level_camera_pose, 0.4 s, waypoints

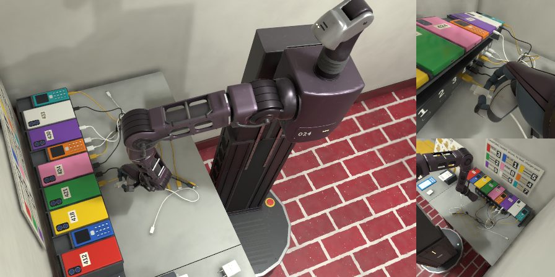R -113 1381 663, -37 91 -19, -46 0 89, 6, tips 16 26 90, 15 50 92, 5 38 53, -9 36 48, -18 35 43. Base. Camera 1450, 11 84 53, 99 -12 0
R472845416463591481454500589006t500500500i500500500m500500500r500500500l500500500 B500500500

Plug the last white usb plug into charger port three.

R466855416463592485458498591000t500504499i501496498r500500499
